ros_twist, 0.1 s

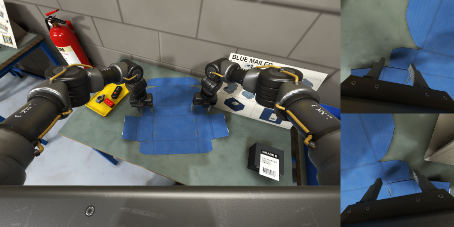R 595 -171 27, 0 6 -100, 3 -100 -6, 86. L 586 139 26, 0 -6 -100, 3 -100 6, 65. Base. Head 0 58. Camera 119 0 744, 53 0 -85, 0 -100 0

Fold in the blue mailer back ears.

right_twist: {linear: {x: 0.001, y: 0.011, z: -0.031}, angular: {x: 0.00, y: 0.00, z: 0.00}}
right_gripper: {position: 0.086}
left_twist: {linear: {x: 0.002, y: -0.020, z: -0.030}, angular: {x: 0.00, y: 0.00, z: 0.00}}
left_gripper: {position: 0.065}
cmd_vel: {linear: {x: 0.000, y: 0.000}, angular: {z: 0.00}}
head: {pan: 0.00, tilt: 0.00}
